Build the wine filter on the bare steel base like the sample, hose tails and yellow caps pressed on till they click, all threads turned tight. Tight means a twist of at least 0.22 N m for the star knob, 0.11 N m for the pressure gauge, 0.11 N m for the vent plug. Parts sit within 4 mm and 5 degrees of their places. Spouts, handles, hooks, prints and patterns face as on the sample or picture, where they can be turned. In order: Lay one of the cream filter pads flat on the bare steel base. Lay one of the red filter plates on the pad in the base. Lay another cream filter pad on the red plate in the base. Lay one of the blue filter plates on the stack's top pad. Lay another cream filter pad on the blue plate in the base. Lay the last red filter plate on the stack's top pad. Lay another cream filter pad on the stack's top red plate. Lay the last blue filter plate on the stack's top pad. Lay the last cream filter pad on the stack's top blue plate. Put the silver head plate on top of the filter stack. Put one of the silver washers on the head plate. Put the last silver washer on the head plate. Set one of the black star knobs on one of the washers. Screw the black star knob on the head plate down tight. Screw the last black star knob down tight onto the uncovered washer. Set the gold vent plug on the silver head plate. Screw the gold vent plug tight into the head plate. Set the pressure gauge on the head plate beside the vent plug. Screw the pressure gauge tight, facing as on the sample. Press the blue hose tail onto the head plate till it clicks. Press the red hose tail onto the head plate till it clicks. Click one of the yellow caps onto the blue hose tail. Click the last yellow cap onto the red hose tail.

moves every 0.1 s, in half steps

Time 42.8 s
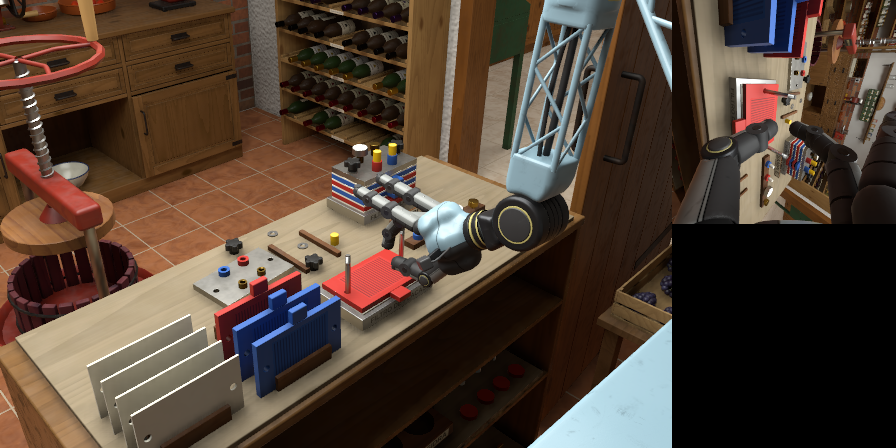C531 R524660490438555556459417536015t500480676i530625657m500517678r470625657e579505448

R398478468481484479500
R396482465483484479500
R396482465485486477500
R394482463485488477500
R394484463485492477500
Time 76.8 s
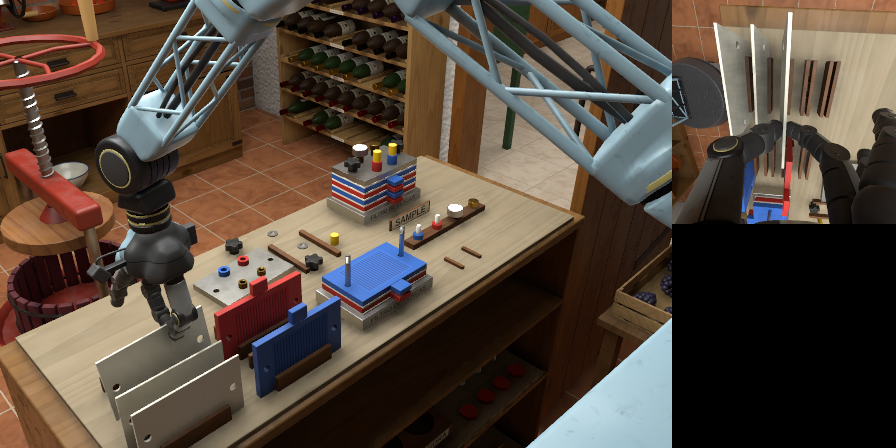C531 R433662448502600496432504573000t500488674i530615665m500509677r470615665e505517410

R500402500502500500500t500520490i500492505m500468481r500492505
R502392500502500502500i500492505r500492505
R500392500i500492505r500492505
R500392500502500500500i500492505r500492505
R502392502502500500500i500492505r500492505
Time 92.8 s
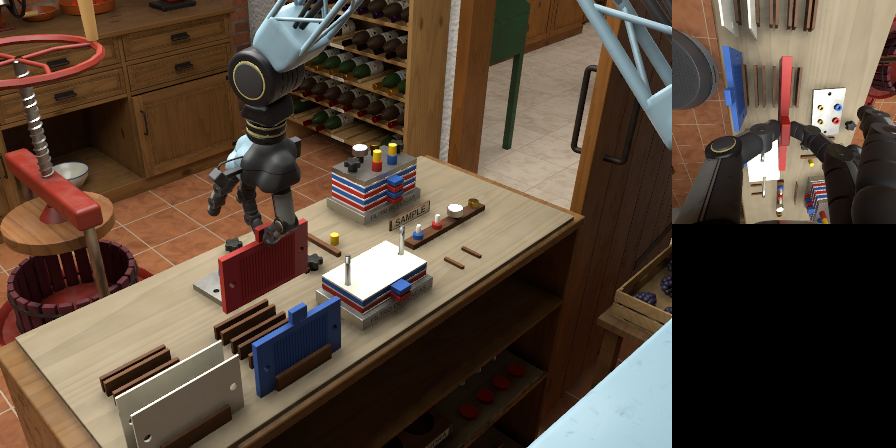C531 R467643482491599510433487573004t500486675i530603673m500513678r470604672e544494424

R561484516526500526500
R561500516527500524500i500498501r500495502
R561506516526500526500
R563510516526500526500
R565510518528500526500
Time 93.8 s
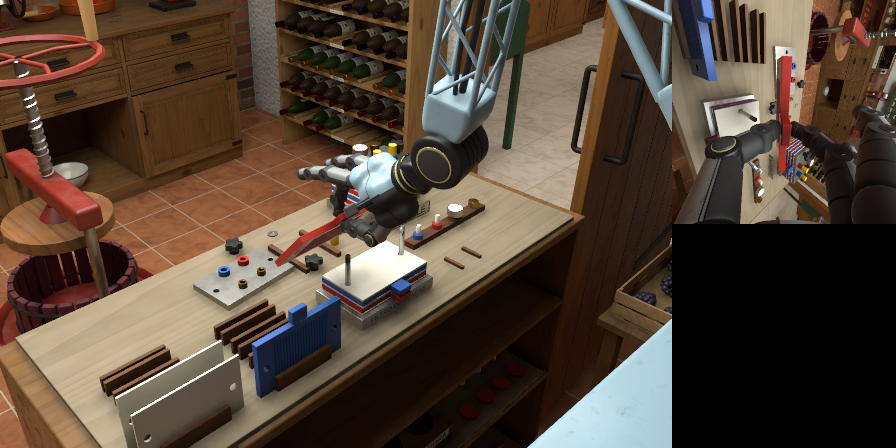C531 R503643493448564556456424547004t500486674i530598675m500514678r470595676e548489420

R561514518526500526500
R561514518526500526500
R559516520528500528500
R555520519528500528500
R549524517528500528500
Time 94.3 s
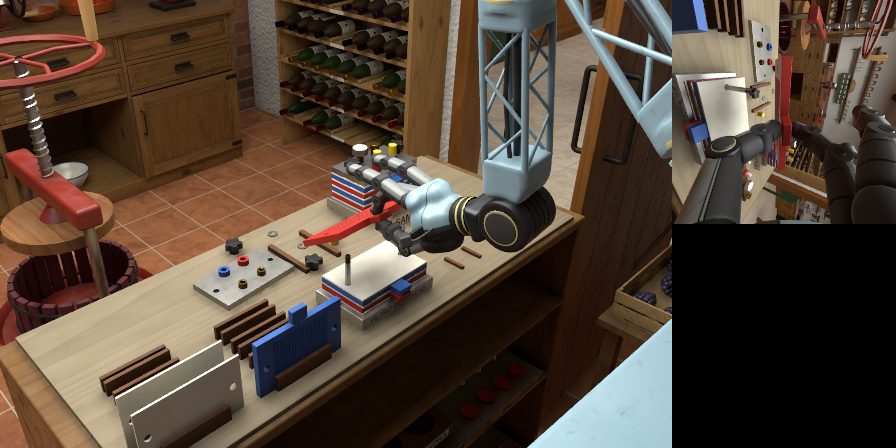C531 R519647498437535569476406525004t500486674i530598675m500514678r470595676e551508442

R541528515528500528500t500534480i500499500m500445458
R533534512526500526500e552624595
R526538508526500526500e572626593
R522540507524500526500i500498501m500445457e571628579
R512538505521500521500e562610560
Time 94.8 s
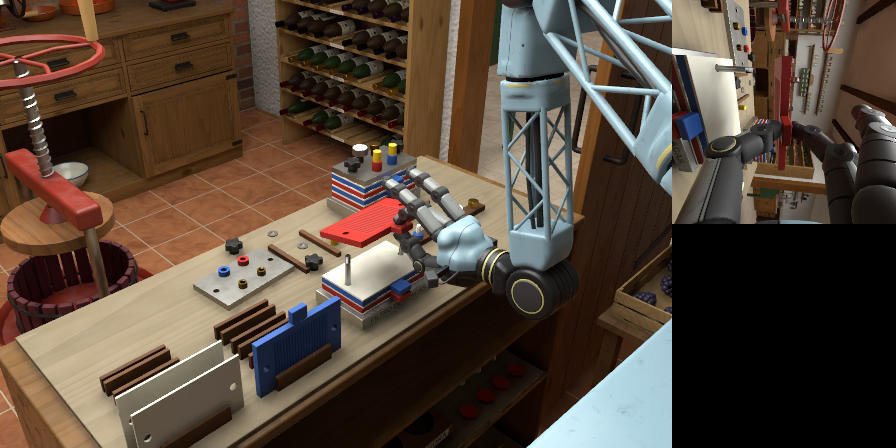C531 R528655500433503574497400502004t500486674i530596676m500514678r470595676e564539466

R504530502515500515500e546584539
R502516500509498509500e525548520
hold
hold
hold
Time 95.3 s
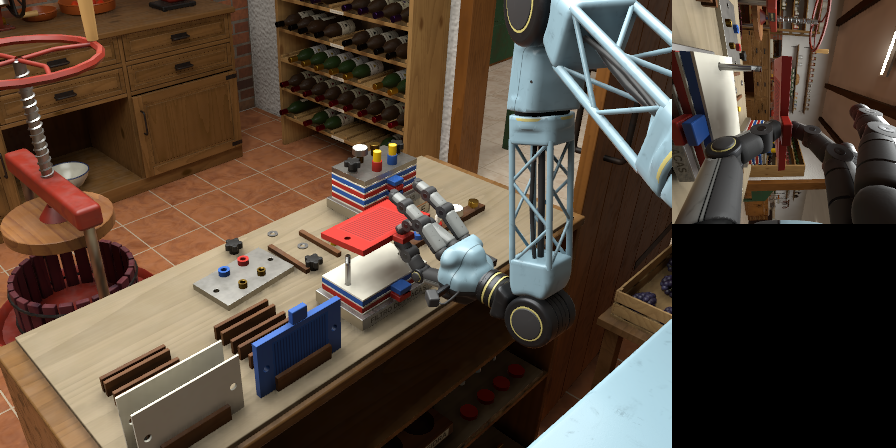C531 R528659501432493573504400495004t500486674i530595677m500514678r470595676e571551471

hold
R500510500e514512507
R500520500e525522512
R502524502500502502500e525528512
R498524500e525526512
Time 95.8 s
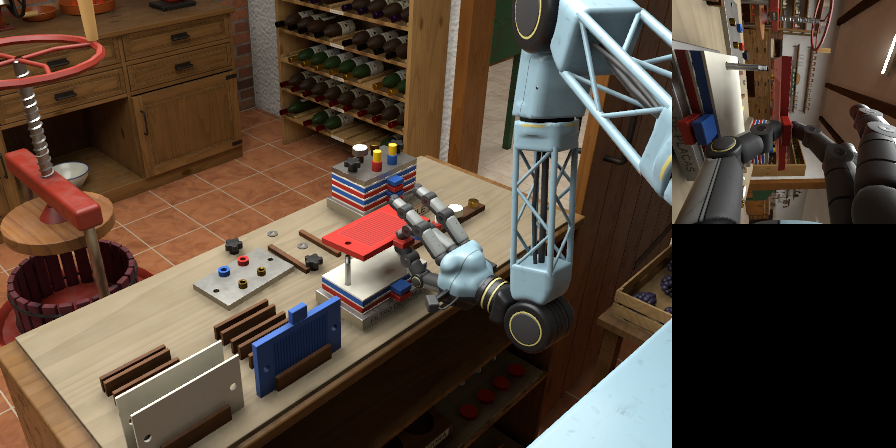C531 R529663501433493574504400495004t500486674i530595677m500514678r470595676e575555472

R498520500500500500500e527520510
R500514500e528514508
R502514498e526514508
R500512498e522518505
R500506500e516510503
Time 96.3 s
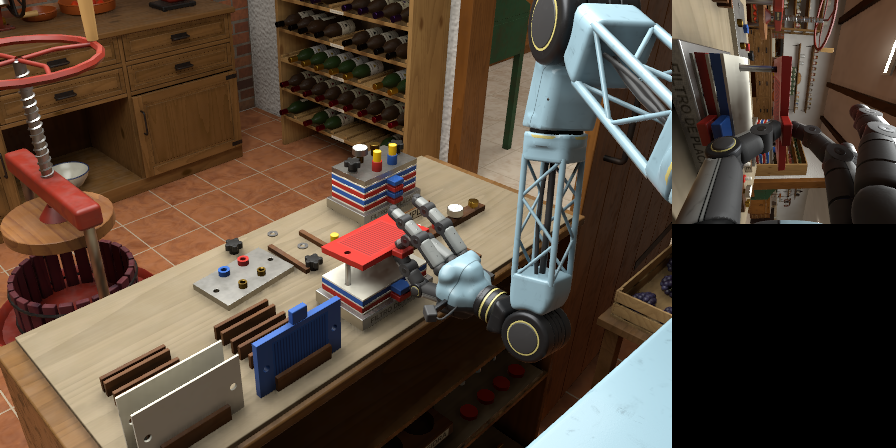C531 R528667501433494574504400495004t500486674i530595677m500514678r470595676e582560474

hold
hold
hold
R500514500
R502528500
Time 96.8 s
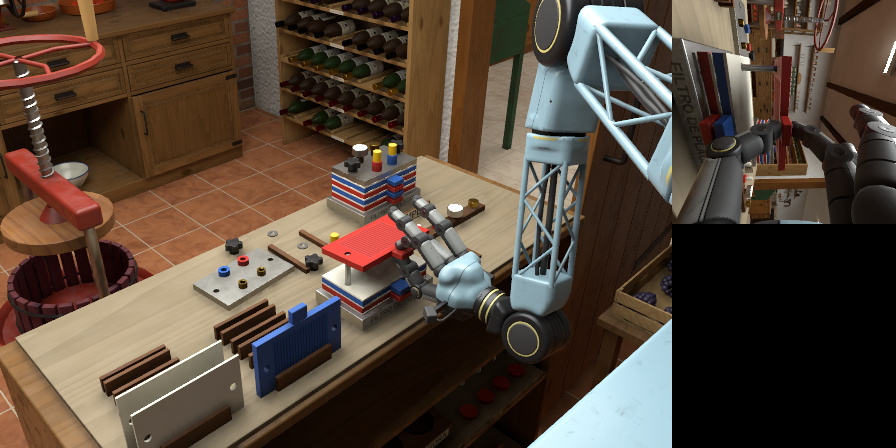C531 R529668501433494574504400495004t500486674i530595677m500514678r470595676e582561475

R500534500500500500500
R500528500e520528507
R500516498e524518506
hold
hold
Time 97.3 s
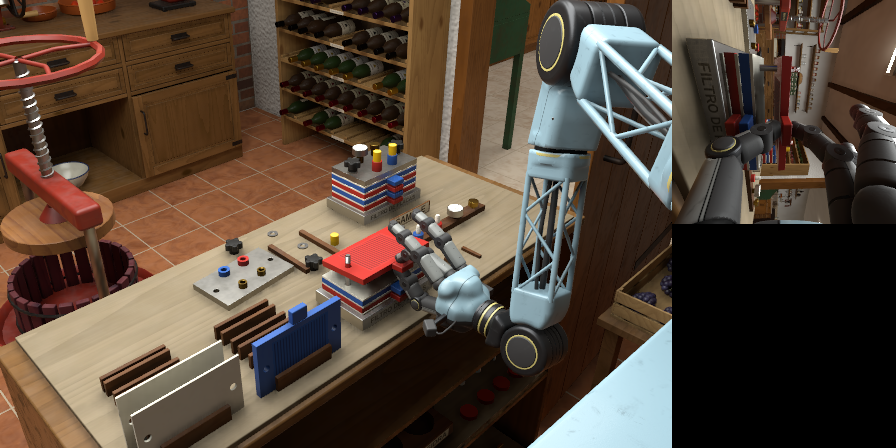C531 R529675501433494574504400495004t500486674i530595677m500514678r470595676e585567476

R498498498
R502498500500500500500t500533481m500445456
hold
R500498500498500498500t500518492m500467482
R500496498496500496500t500501500m500499500
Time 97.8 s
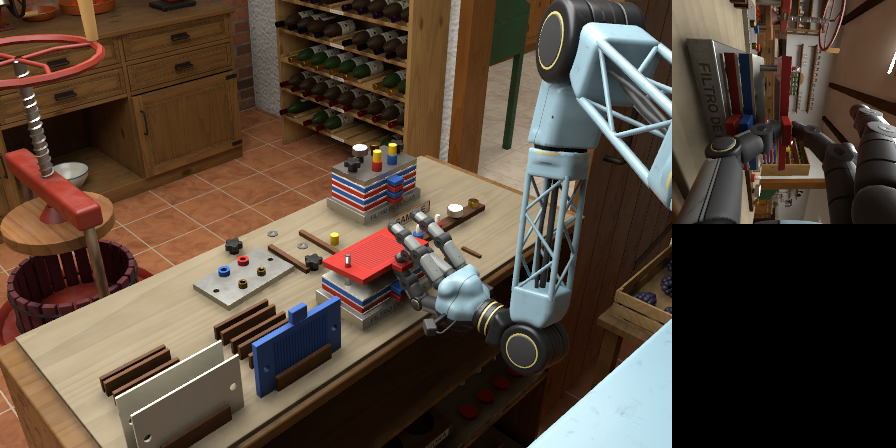C531 R529675501433495574503400496004t500486674i530595677m500514678r470595676e585566476

R502494498494500496500t500499500m500501500
R502494498494500496500
R502496498493500492500t500500499m500499499
R502496498487500487500t500500499m500500499
R500500500483500483500t500498499m500504500
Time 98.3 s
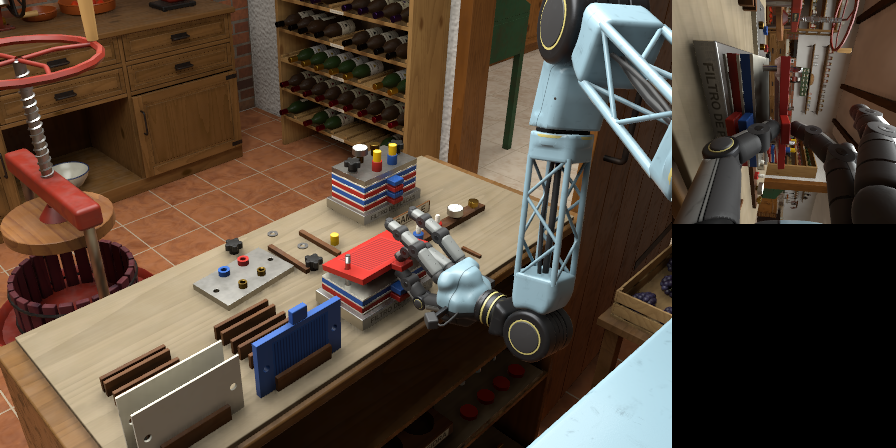C531 R529674501433506574496400504010t500482675i530595677m500516678r470595676e584558474

R500502500479500481500t500498499m500504500
R500504500479500481500t500498499m500503500
R502504496483500485500
R506502494489500489500
R511502491493500492500
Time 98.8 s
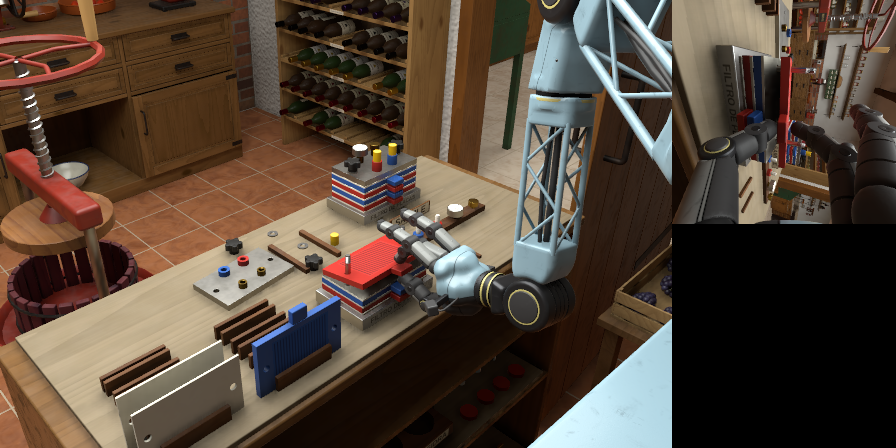C531 R530676500435527571482404520016t500479674i530595677m500519678r470595676e581544470

R511502489
R509504489498500498500
R509508489t500501499
R511508487t500502499
R513500487
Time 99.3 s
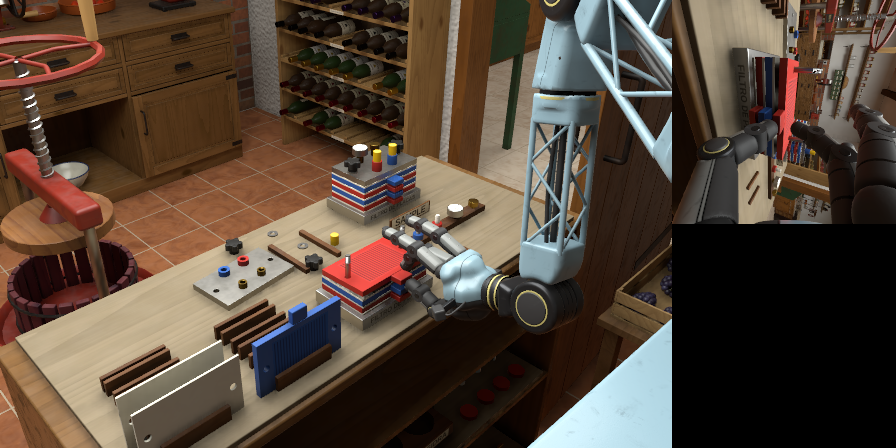C531 R532677497436530571479405522016t500480674i530595677m500519678r470595676e581544470

R513486487498500498500t500501501i500509496m500501500r500509496
R513474489496500496500t500499502i500517491r500517491
R511466491496500496500t500498502i500521487r500517490
R506472494i500517488r500516489
Ri500514489r500515489
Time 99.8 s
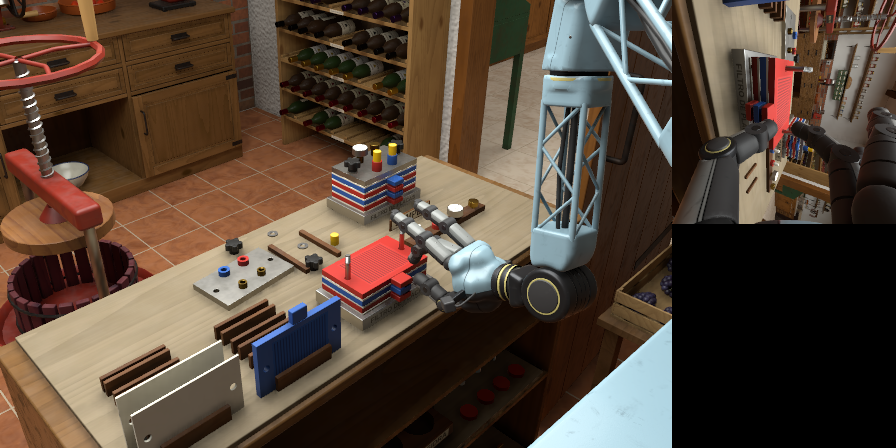C531 R535672494437533570477406524018t500479675i530612667m500520678r470610668e582535467

R500498500t500499500
Ri500506495r500507495
hold
R500490500498500498500m500499500r500501499
R498474500494498496500t500505498i500499501m500492497r500499500
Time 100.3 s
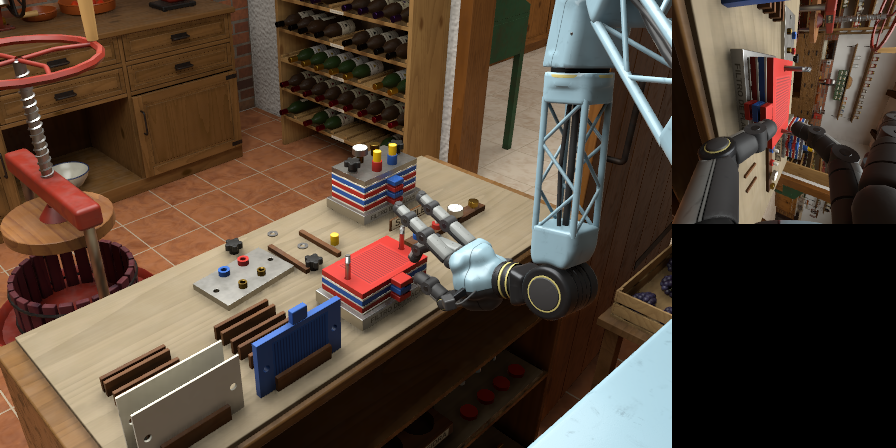C531 R535670494437534570477406524019t500478676i530625657m500520678r470623659e582534466

R492458496491498491500t500501500i500500499m500499500r500502498e510424465
R486446493487496487500t500503499i500499500m500495498r500502498e509400446
R481440489485492485500t500508497i500497502m500488495r500501499e494388432
R461444480483488481500t500499501i500503497m500501501r500504496e475386418
R446452471479486479500t500503499i500503497m500495499r500502498
